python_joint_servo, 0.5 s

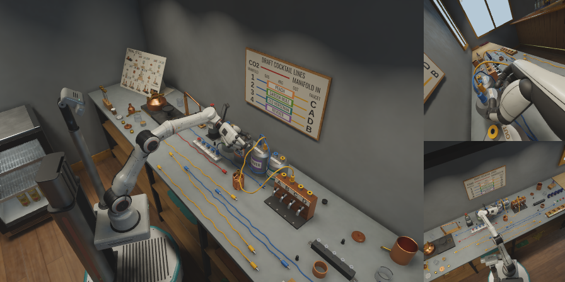R joints -27 36 63 -97 93 136, 843 110 1012, 84 -20 -51, -21 -98 4, 18, tips 24 39 154, 24 95 156, 9 62 105, -14 58 91, -30 56 83. Torso joints 298. Base. Camera 395 -1117 2029, 14 78 -61, 97 -22 -6
arm.servo_j([-0.465, 0.635, 1.093, -1.691, 1.628, 2.367])
arm.gripper.move(0.018)
arm.move_thumb(0.024, 0.039, 0.154)
arm.move_index(0.024, 0.095, 0.156)
arm.move_middle(0.009, 0.062, 0.105)
arm.move_ring(-0.014, 0.058, 0.091)
arm.move_little(-0.030, 0.056, 0.083)
torso.move(0.298)
base.move(0.000, 0.000, 0.000)

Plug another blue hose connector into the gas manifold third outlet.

arm.servo_j([-0.535, 0.529, 1.225, -1.709, 1.555, 2.348])
arm.move_thumb(0.025, 0.039, 0.154)
arm.move_middle(0.009, 0.062, 0.106)
arm.move_ring(-0.014, 0.057, 0.093)
arm.move_little(-0.030, 0.056, 0.085)
